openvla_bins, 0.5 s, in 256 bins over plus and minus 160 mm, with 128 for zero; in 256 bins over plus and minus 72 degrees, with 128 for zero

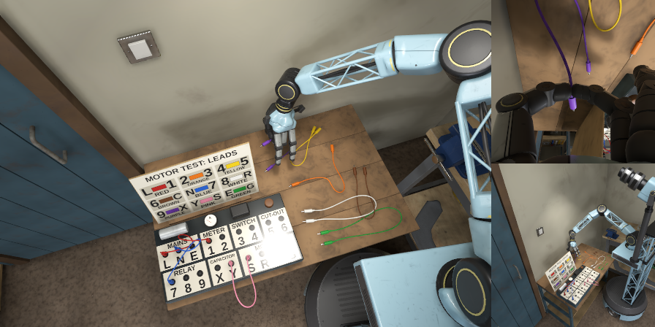R 107 -92 1186, -13 57 81, 44 77 -46, 0, tips 0 -14 158, 30 100 174, 0 6 161, -30 96 176. Camera 1172, -6 -42 -91

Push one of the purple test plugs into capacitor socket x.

131 80 14 132 138 133 0 128 129 128 128 124 129 128 126 126 128 128 128
